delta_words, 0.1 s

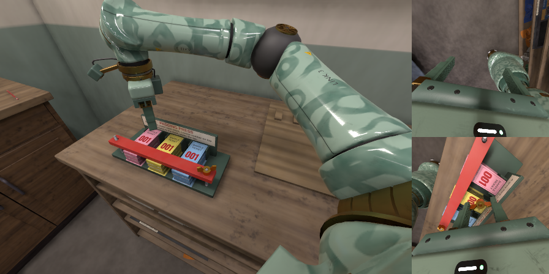R -150 249 352, 0 100 1, -35 -1 94, 44. L -436 328 -175, 0 100 0, 80 0 60, 110. Base. Head -37 41. Camera 386, 0 66 75, 100 0 0

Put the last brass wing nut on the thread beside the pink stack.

R left 17 near 4 ccw 8 close 10 L right 0
